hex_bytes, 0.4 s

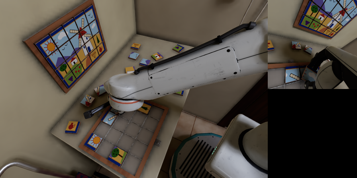R -109 534 321, 1 100 1, -39 0 92, 50, tips 21 32 176, 34 103 178, 9 104 177, -15 61 79, -31 59 72. Base. Camera 1437, -6 79 60, 100 8 0

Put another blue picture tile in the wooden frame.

A456C8804805801450BE5800800800800800800800800800800800800800800800800800800
